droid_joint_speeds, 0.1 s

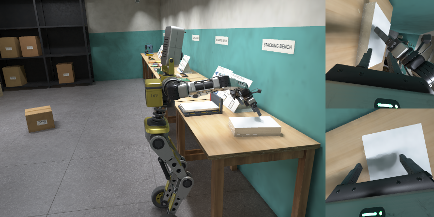R joints 99 7 -118 59 -98 61 -114, 652 -91 111, 48 -15 -86, -16 -98 9, 107. L joints 56 18 -34 67 87 -72 25, 596 34 164, 19 -84 -51, -9 -53 84, 43. Torso joints 402. Base. Camera -162 -1706 700, 9 95 -30, 99 -10 -4

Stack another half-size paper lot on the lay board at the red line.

[-0.20, -0.09, -0.07, -0.14, -0.10, -0.13, 0.07, 0.02, -0.14, -0.03, 0.03, -0.11, 0.03, 0.08, -0.22, 0.61, 0.001, 0.000, 0.000, 0.00]
